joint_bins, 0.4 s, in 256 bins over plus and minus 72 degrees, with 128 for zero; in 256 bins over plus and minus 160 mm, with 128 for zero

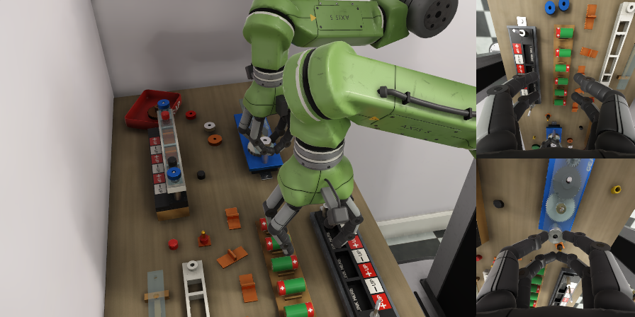R joints -14 -16 35 83 134 128 -47, 421 -115 89, 0 0 -100, -97 -26 0, 18, tips 18 -17 146, 18 17 146, -18 7 142, -18 -6 142. L joints -5 -22 50 82 125 142 -50, 426 165 150, 0 0 -100, 100 0 0, 55, tips 18 36 146, 18 -36 146, -18 -36 147, -18 36 146. Torso joints 834. Base. Camera 587 585 683, -11 -74 -66, -98 17 -3

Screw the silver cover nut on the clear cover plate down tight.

130 137 118 131 126 131 210 7 128 128 128 128 128 128 128 128 128 128 128 128 128 128 128 128 128 128 128 113 128 128 128 128 128 128 128 128 128 128 128 128 128 128 128 128
